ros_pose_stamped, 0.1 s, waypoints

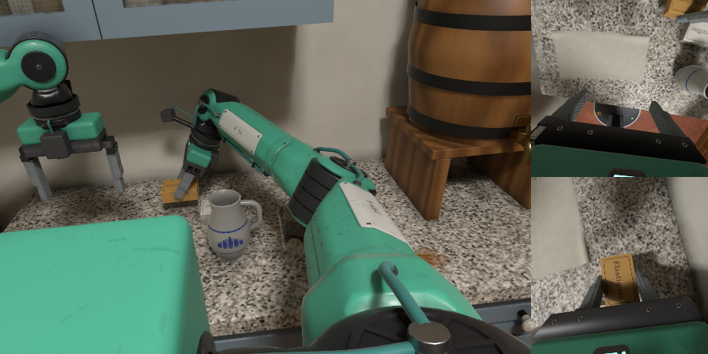R 793 -44 64, 0 52 -85, 100 1 1, 53. L 585 78 200, 0 0 -100, 0 -100 0, 110. Camera 3 -183 527, 86 -6 -50, -10 -99 -5
right_pose: {position: {x: 0.7928, y: -0.0445, z: 0.0641}, orientation: {x: -0.676, y: -0.685, z: -0.194, w: 0.190}}
right_gripper: {position: 0.0532}
left_pose: {position: {x: 0.5848, y: 0.0782, z: 0.2003}, orientation: {x: 1.000, y: 0.000, z: -0.001, w: 0.000}}
left_gripper: {position: 0.1100}

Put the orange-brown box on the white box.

right_pose: {position: {x: 0.7676, y: -0.1031, z: 0.0763}, orientation: {x: -0.676, y: -0.686, z: -0.190, w: 0.193}}
right_gripper: {position: 0.0435}
left_pose: {position: {x: 0.5852, y: 0.0778, z: 0.2001}, orientation: {x: 1.000, y: 0.000, z: 0.000, w: 0.000}}
